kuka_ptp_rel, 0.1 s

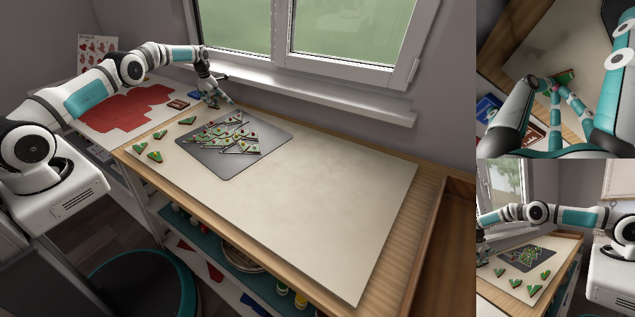R joints -13 75 31 -3 66 -159, 829 163 40, 14 -2 -99, -98 12 -14, 10, tips 0 -15 147, 113 -37 129, 8 10 146, -7 9 146, -111 -36 131. Torso joints 624. Base. Camera 50 -716 613, 56 53 -63, 64 -76 -7

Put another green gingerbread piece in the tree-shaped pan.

PTP_REL {A1 0.00, A2 -0.46, A3 0.52, A4 0.00, A5 -0.07, A6 0.00}
GRIP(0.0)
SET_index({index_x -1.6, index_y 0.6, index_z 1.6})
SET_little({little_x 1.7, little_y 0.1, little_z 1.2})
